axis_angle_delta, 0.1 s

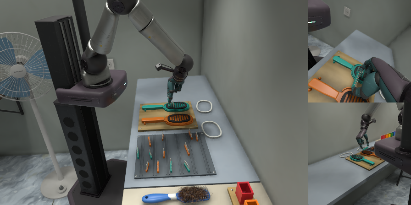R 379 100 103, -18 -14 -97, -29 95 -9, 34, tips 15 12 125, 15 79 125, 7 44 72, -10 41 64, -21 39 58. Base. Camera 604 -876 647, -26 83 -49, 96 27 -6

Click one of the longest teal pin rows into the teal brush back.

position: 2.1 5.6 -1.4; rotation: -0.62 0.68 -0.39 2.9; gripper: 3.1; thumb: 0.0 0.1 0.0; index: 0.0 -0.2 0.0; middle: 0.0 0.0 0.1; ring: 0.0 0.0 0.0; little: 0.0 0.0 0.0
base: 0.0 0.0 0.0
